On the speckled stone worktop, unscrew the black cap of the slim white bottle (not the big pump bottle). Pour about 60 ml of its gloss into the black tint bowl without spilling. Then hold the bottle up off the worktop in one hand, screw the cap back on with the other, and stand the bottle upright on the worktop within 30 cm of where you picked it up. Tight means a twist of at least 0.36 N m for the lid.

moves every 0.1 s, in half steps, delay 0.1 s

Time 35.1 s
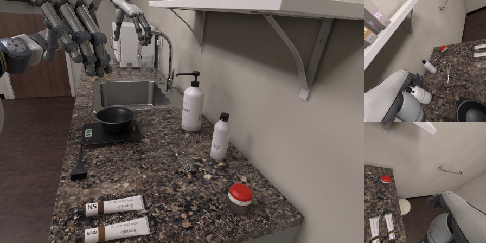C527 R461525341500600500590500457096t515488623i521606624m504606625r487607622l472604602e389508319 L458530457500600500410500544096t515512623i521394624m504394625r487393622l472396602e395529490

hold
Rm500498500
Ri498500500m500481499r500489501l500498501
Ri496500500m500456485r500458494l502476507
Ri495500500m502445462r502437467l506446496
Rm502459456r503450448l507439468
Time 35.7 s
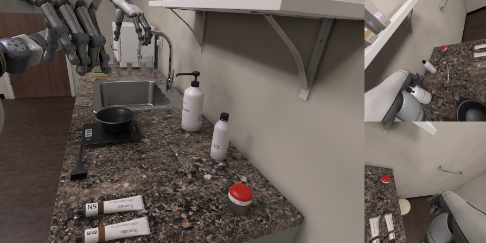C527 R461525341500600500590500457080t515488623i517606624m504561609r488562613l474576609e389508319 L458530457500600500410500544096t515512623i521394624m504394625r487393622l472396602e395529490

Ri498500500m502483469l505462455
Rl501489465
Rm500499494l500500486
Rm500500496r500500495l501500495
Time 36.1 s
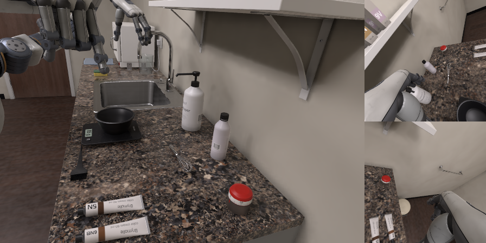C527 R461525341500600500590500457072t515488623i515605624m506544577r490540571l478538563e389508319 L458530457500600500410500544096t515512623i521394624m504394625r487393622l472396602e395529490

Rl501501496
R500502504503500499500r500501497l500501497
R502504510508500497500
R503506515513500497500
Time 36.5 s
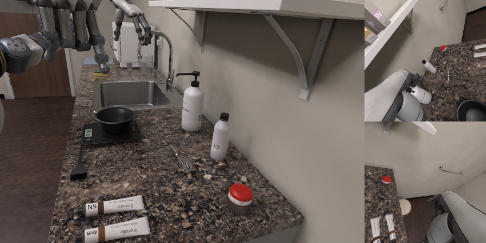C527 R461525342500600501590500457072t515488623i515605624m506544575r490540566l479539560e389508319 L458530457500600500410500544096t515512623i521394624m504394625r487393622l472396602e395529490

R505506521515500497500e496500494
R505508530521502495500e495498493
R504508536527502496500e495502488
R501510541533502497500e497504485
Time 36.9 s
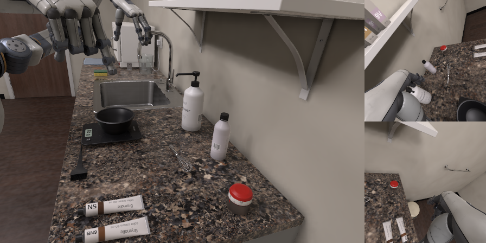C527 R462527349504598518590505456072t515488623i515606624m506544575r490540566l479539560e388509317 L458530457500600500410500544096t515512623i521394624m504394625r487393622l472396602e395529490

R500512547539504498500e496508482
R497510555545506501500e494508481
R491506561550508503500e492506480
R486504562555510506500e491508478
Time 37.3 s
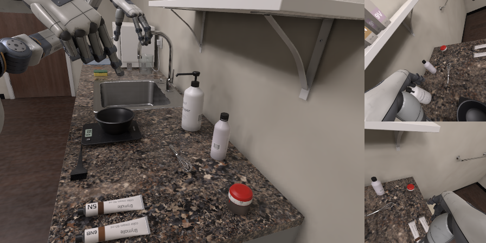C527 R462528362505587549588519456072t515488623i515606624m506544575r490540566l479539560e387510313 L458530457500600500410500544096t515512623i521394624m504394625r487393622l472396602e395529490

R481502562559512512500e491510478
R479498563565516518500e491510478
R474494563570518525500e490512475
R472488560573520533500e489512474
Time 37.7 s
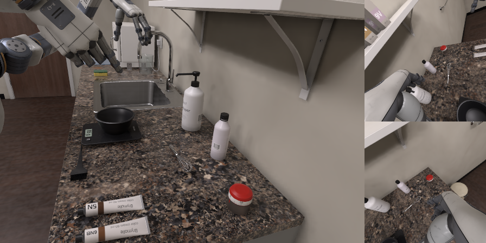C527 R457527378504555584578550463072t515488623i515606624m506544575r490540566l479539560e385512308 L458530457500600500410500544096t515512623i521394624m504394625r487393622l472396602e395529490

R472480555578524540500e489514474
R474478547577526546500e489516474
R475476539580526555500e490518475
R483472529581528562500e491520478
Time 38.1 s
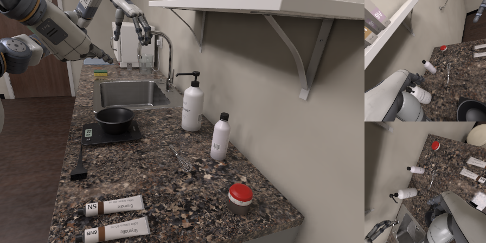C527 R452521389511507599554584488072t515488623i515606624m506544575r490540566l479539560e383514303 L458530457500600500410500544096t515512623i521394624m504394625r487393622l472396602e395529490

R489472521582528569500e493522478
R494474515583528574500
R504480506580528577500
R509486500580526581500
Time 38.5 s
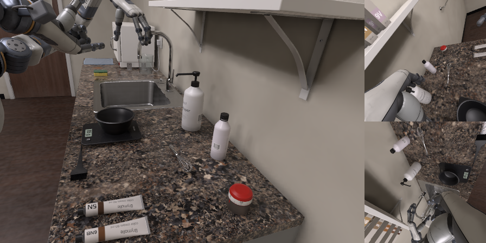C527 R452513392547460578501589545072t515488623i515606624m506544575r490540566l479539560e381520298 L458530457500600500410500544096t515512623i521394624m504394625r487393622l472396602e395529490

R513490496581522582500
R514496494580520581500
R518504491580518581500
R517510489582518581500
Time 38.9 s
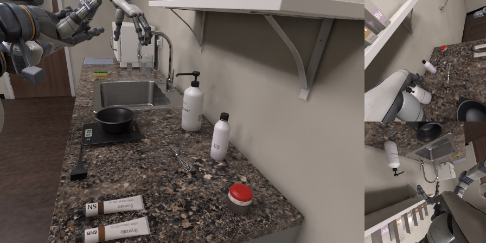C527 R456512390580462546472544585072t515488623i515606624m506544575r490540566l479539560e382524297 L458530457500600500410500544096t515512623i521394624m504394625r487393622l472396602e395529490

R516514486581514578500e512538499
R516520486583512579500e512532504
R514522487584512577500e512534504
R510530485583512574500e510534503
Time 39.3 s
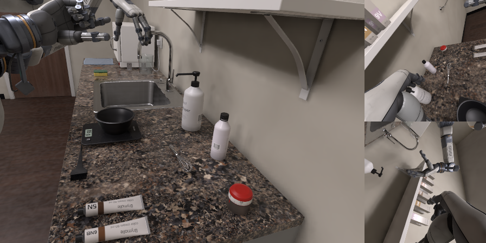C527 R460517386598497521479468592072t515488623i515606624m506544575r490540566l479539560e384531296 L458530457500600500410500544096t515512623i521394624m504394625r487393622l472396602e395529490

R506532483582512569500e508534502
R505538482582512567500e507532504
R503540481582514564500e508532506
R500540482575514559500e506532505
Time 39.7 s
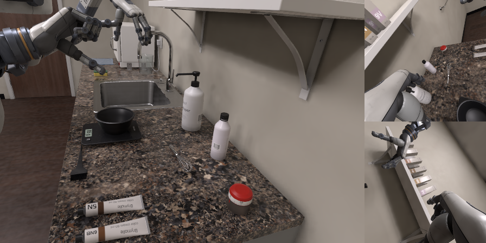C527 R461526382591535522518418555072t515488623i515606624m506544575r490540566l479539560e386539297 L458530457500600500410500544096t515512623i521394624m504394625r487393622l472396602e395529490

R498540483574516556500e506530505
R496542482570518552500e504528505
R492544480567520548500e503526504
R490542479563522544500e504524506
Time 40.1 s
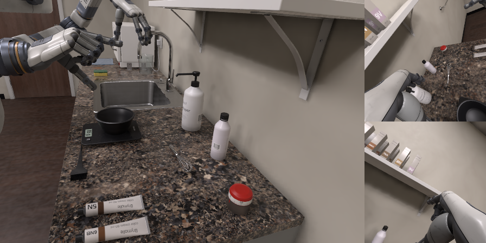C527 R460536379576554537557418502072t515488623i515606624m506544575r490540566l479539560e387546298 L458530457500600500410500544096t515512623i521394624m504394625r487393622l472396602e395529490

R489540481560522540500e504526506
R488540480555522537500e503522508
R488538480548522534500e500520504
R487536482543522529500e500520504
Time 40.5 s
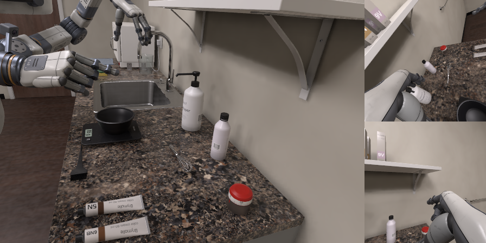C527 R456546375566555551575451455072t515488623i515606624m506544575r490540566l479539560e387553299 L458530457500600500410500544096t515512623i521394624m504394625r487393622l472396602e395529490

R486534484540522527500e502516505
R486530484536522523500e502514505
R486528484530520520500e500516504
R487524486525516517500e499512502
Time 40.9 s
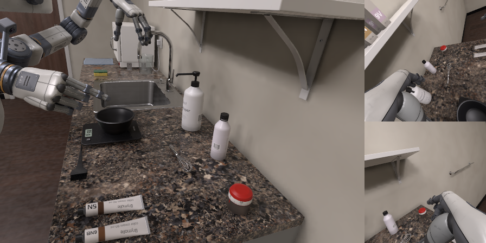C527 R453553371565552555572480434072t515488623i515606624m506544575r490540566l479539560e387557300 L458530457500600500410500544096t515512623i521394624m504394625r487393622l472396602e395529490

R489522487521516515500e501508503
R489516490517514511500e501508503
R492512494513510509500e500504500
R494510495510508507500e501504503
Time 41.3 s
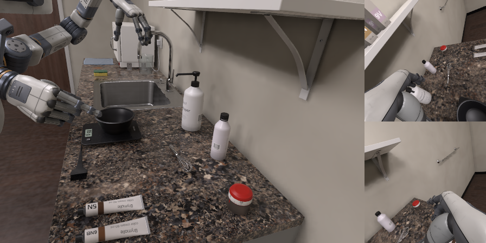C527 R451557369566550556566495425072t515488623i515606624m506544575r490540566l479539560e387558300 L458530457500600500410500544096t515512623i521394624m504394625r487393622l472396602e395529490

R497506496504504505500
R498504499502502501500
hold
R500500500
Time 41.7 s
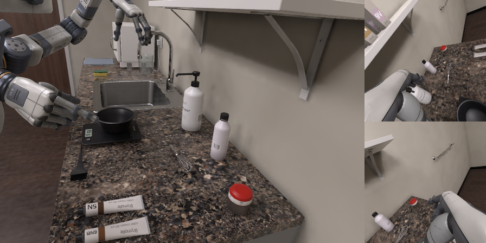C527 R450558368567550555564500423072t515488623i515606624m506544575r490540566l479539560e387559301 L458530457500600500410500544096t515512623i521394624m504394625r487393622l472396602e395529490

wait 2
Re501516507
Re500550522
Re498572535
Re496572543
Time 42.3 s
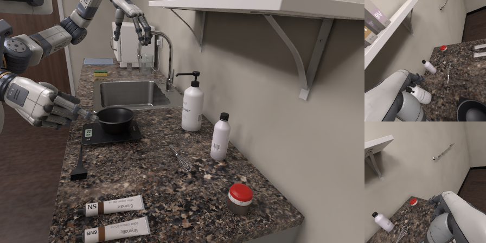C527 R450558368567550555564500423072t515488623i515606624m506544575r490540566l479539560e387564303 L458530457500600500410500544096t515512623i521394624m504394625r487393622l472396602e395529490

Re493570548
Re492566554
R501500498e490562558
Re489558564
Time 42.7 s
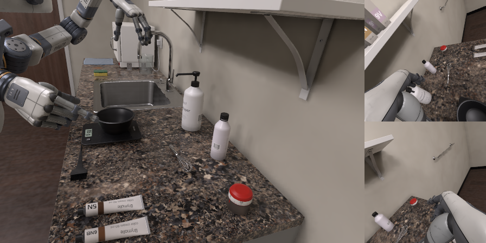C527 R450558368566550556564500423072t515488623i515606624m506544575r490540566l479539560e386579313 L458530457500600500410500544096t515512623i521394624m504394625r487393622l472396602e395529490

R500500500500500500500e488550568
Re485544573
R500502500e483540577
Re487526556
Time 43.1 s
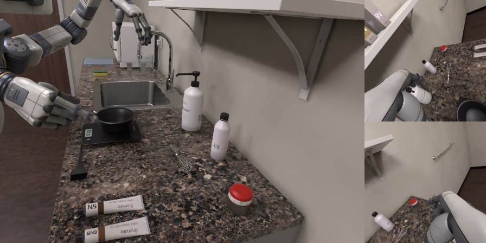C527 R450558368566550556565500424072t515488623i515606624m506544575r490540566l479539560e383591328 L458530457500600500410500544096t515512623i521394624m504394625r487393622l472396602e395529490

hold
hold
hold
R500498500t500510502i500490502 L510502494496498500500t500490501i500510501m500511500r500511500l500508504
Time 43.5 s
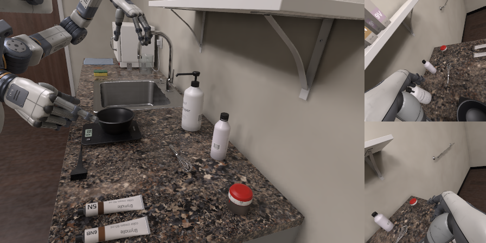C527 R450558368566550556564500424072t515488623i515606624m506544575r490540566l479539560e381594335 L458530457500600500410500544096t515512623i521394624m504394625r487393622l472396602e395529490

R500494500t500512501i500489501e508490488 L523506482490492497500t500493502i500504501m500502500r500506500l500504502
R500488500502500501500t500513501i500486501e514484482 L543514468482486495500t501469503i499516503m500510500r500508500l500505503
R501484498t500511500i500489500e516482486 L561522455473480495500t500496500i500504500m500505500r500504500l500499500
R501480498500498500500t500511500i500488500e516480486 L578532448465474493500i500502500m500505500r500504500l500501500
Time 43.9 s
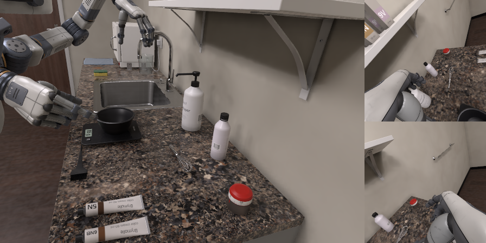C527 R450556368566550556564500423051t515501625i515591625m506544575r490540566l479539560e384591333 L465532452502599490407506536074t515493627i521406627m504402625r488402622l472401605e400532489

R501478498t500511500i500489500e518478487 L589538445460470491500i501497498m500502500l501502501
R499476497500498500500t500509500i500495500e518476487 L595542447456468489500t500486500i500506501m500506500l500503501
R501476498t500503500i500496500e516476486 L594550454454468490500t502462496i499519500m500512499
R502480496500496500500t500502500e513478484 L594558461452466489500t500504499i500499499m500499500
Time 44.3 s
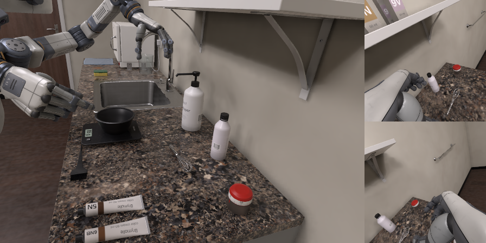C527 R450552368566550557565500424034t515512625i516580626m506544575r490540566l479539560e387587330 L482540440511593465403517514075t515497625i521407626m504407625r488405622l472404607e403536488

R502486496500494500500t500502500i500495500r500500499e508484484 L592564469455464488500l500501500
R501500498500494500500t501517497i501482497m500500497r500500497l500501498e498496481 L592570478454464490500l501500500
R501516498t500506499i500495499m500500499r500500499l501500500e489506478 L588574487454464490500i500496500l500499500
R500522500500498500500t499497500i499506500r500500501e486510479 L581578495456466489500l500499500
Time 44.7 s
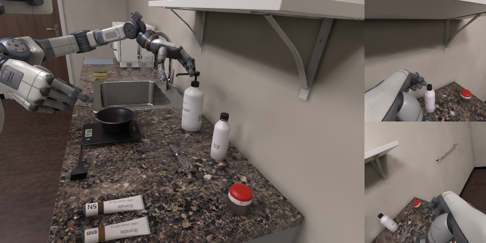C527 R450549367564550559568500426025t515518624i516572625m506544574r490540565l478539559e388584327 L503553432530575440405523482077t515498625i521407625m504406625r488405622l472405607e406539487

R500522500t499491501m500500502l500500501e485510481 L574576500459468488500
R500522500500498500500m500500501e486508484 L570574504461470489500e537568472
R502522501e485508481 L571582507458470490500e534606459
R502520501500498500500e488504480 L565584518461472493500e527620448
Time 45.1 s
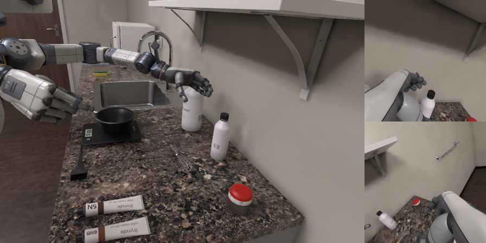C527 R450554367563550560569500427030t515516624i515578625m506544574r490540566l479539559e385586323 L520568430550550429414520453080t515501624i521406626m504406625r488405622l472404606e414550482

R500516500e489502481 L552574525469474495500e518608444
R500512500e493498483 L538558522478480495500e510582449
R500508500e497494485 L524538515486486497500e506552462
R500504500e499494488 L512520508492492498500
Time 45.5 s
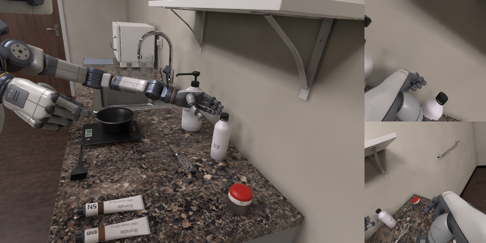C527 R451558367562550560569500428031t515515624i515578625m506544574r490540566l478539559e383587319 L532583434564530429424510436080t515501624i521406626m504406625r488405622l472404606e419572471

L505506503
L502500501
hold
hold
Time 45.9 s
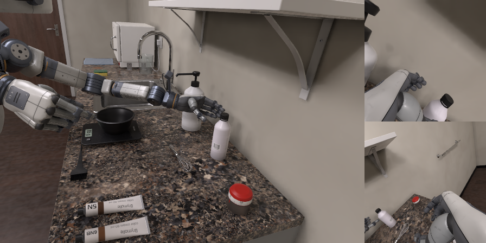C527 R451558367562550560569500428031t515515624i515578625m506544574r490540566l478539559e383586317 L534585435567527431427508433080t515501624i521406626m504406625r488405622l472404606e419576469

L504504493501502503500t500494500i500504500m500505500r500505500l500512503
L507510481504504505500
L514516469508504506500t500494500i500504500m500505500r500505500l500510502
L522524457507506508500t500494500i500504500m500505500r500505500l500505500
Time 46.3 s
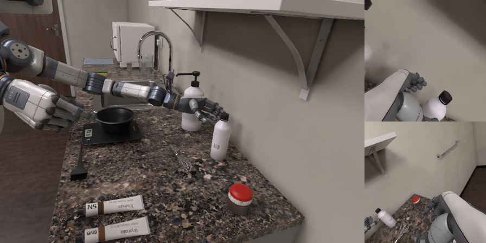C527 R451558367562550560569500428031t515515624i515578625m506544574r490540566l478539559e383586317 L536588431564532430425508435070t515495624i521410626m504411625r488410622l472416609e422574467

L529530452505504507500t500494500i500504500m500505500r500505500l500504500
L533532454504502505500t500495500i500504500m500505500r500505500l500504500
L534532457t500495500i500504500m500505500r500505500l500505500
L533526463t500495500i500504500m500500499r500505500
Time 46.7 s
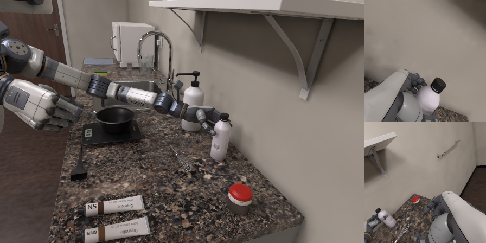C527 R451558367562550560569500428031t515515624i515578625m506544574r490540566l478539559e383586317 L541594422561536429423507437060t515490624i521414626m504416625r488415622l472420609e427575459

L527522469t500496500i500504500m500499500r500505500l500504500
L522518475t500496500i500504500m500498500r500505500l500499500
L513514484t500496500i500505500r500505500
L507508490t500496500i500505500r500505500
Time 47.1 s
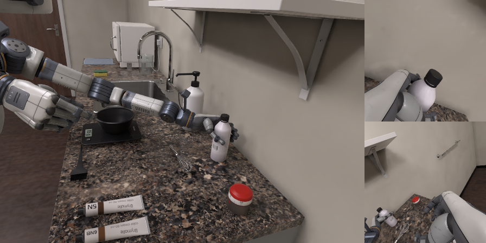C527 R451558367562550560569500428031t515515624i515578625m506544574r490540566l478539559e383586317 L547598415561536429423507437051t515484624i521420626m504416625r488422622l472422609e434574446

Lt500496500i500505500r500505500
Lt500497500i500505500r500505500
Lt500497500i500505500r500505500
Lt500497500i500506500r500505500
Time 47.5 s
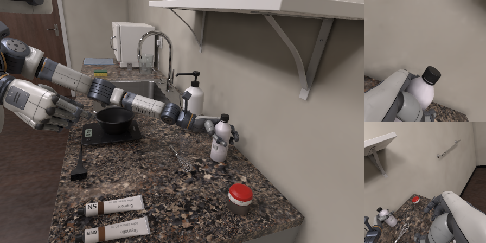C527 R451558367562550560569500428031t515515624i515578625m506544574r490540566l478539559e383586317 L548599414561536429423507437045t515480624i521425626m504416625r488428622l472422609e434574445

Lt500497500i500506500r500505500
Lt499497500i500506500r500505500
Lt499500500i500501500r500497500
Lt502477494i500511497m500507499l500501500
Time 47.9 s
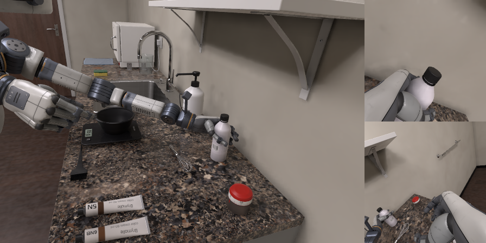C527 R451558367562550560569500428031t515515624i515578625m506544574r490540566l478539559e383586317 L547599414561536429423507437039t515478624i521432626m504416625r488434622l472422609e434574445

Lt505456480i500522491m500514497l500502500
Lt508446467i499530486m500518496l501504500
Lt507454471i499526488m500512497l501504500
Lt507459476i498522491m500507498r500502500l500506500
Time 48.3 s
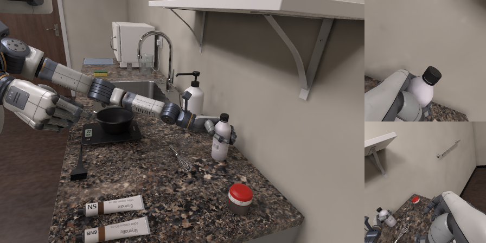C527 R451558367562550560569500428031t515515624i515578625m506544574r490540566l478539559e383586317 L547599414561536429423507437011t516463619i522442620m504431622r488429622l473422609e434574445

Lt506462479i498520494m500502500
Lt507461477l500506500
hold
hold
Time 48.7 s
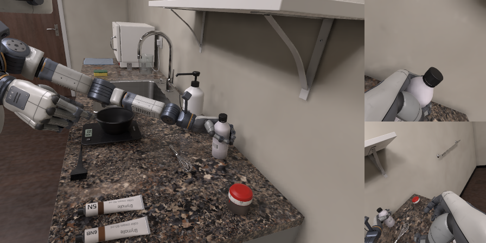C527 R451558367562550560569500428031t515515624i515578625m506544574r490540566l478539559e383586317 L548599414561536429423507437009t515463619i529444621m504435621r488431622l474420609e434574445

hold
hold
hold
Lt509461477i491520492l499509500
